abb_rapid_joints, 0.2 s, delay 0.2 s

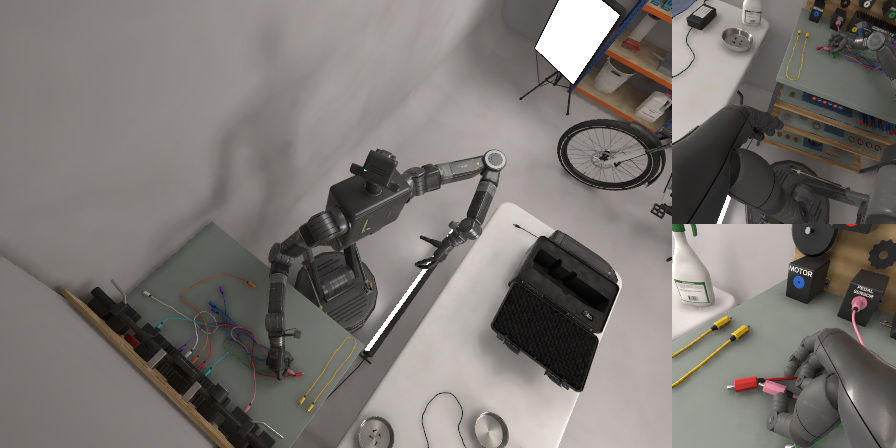R joints -19 20 41 105 37 -50 29, 340 -541 18, 48 24 -85, 58 -81 10, 10, tips 18 29 107, 17 65 108, 6 44 74, -10 40 66, -21 39 59. L joints -54 108 47 133 132 -45 16, 235 134 258, -63 -41 -66, -71 65 27, 96, tips 15 12 123, 21 -106 124, 4 -106 125, -13 -107 122, -28 -104 102. Torso joints 394. Base. Camera 539 -696 1720, -35 35 -87, 53 84 13
T_ROB_R: MoveAbsJ [-18.8,19.8,41.2,104.8,37.3,-50.1,29.4], vmax, fine, tool0;
T_ROB_R: g_MoveTo 10.0;
T_ROB_R: Set_thumb [17.7,29.4,106.7];
T_ROB_R: Set_index [17.5,64.8,108.1];
T_ROB_R: Set_middle [6.4,44.0,74.4];
T_ROB_R: Set_ring [-9.9,40.1,66.5];
T_ROB_R: Set_little [-21.1,39.0,59.4];
T_ROB_L: MoveAbsJ [-54.0,108.4,47.1,133.3,132.1,-44.7,15.7], vmax, fine, tool0;
T_ROB_L: g_MoveTo 96.0;
T_ROB_L: Set_thumb [15.0,12.0,123.1];
T_ROB_L: Set_index [21.1,-105.7,124.2];
T_ROB_L: Set_middle [4.0,-106.2,125.3];
T_ROB_L: Set_ring [-12.5,-106.9,121.5];
T_ROB_L: Set_little [-28.1,-104.4,102.2];
Set_torso [393.9];
Set_base [0.0,0.0,0.0];

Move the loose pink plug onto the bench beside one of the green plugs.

T_ROB_R: MoveAbsJ [-18.0,19.2,39.6,101.5,37.2,-47.1,27.7], vmax, fine, tool0;
T_ROB_R: g_MoveTo 9.8;
T_ROB_R: Set_thumb [17.7,29.3,106.7];
T_ROB_R: Set_index [17.0,65.1,107.7];
T_ROB_R: Set_middle [6.3,43.9,75.0];
T_ROB_R: Set_ring [-10.0,40.1,66.4];
T_ROB_R: Set_little [-20.8,39.0,59.5];
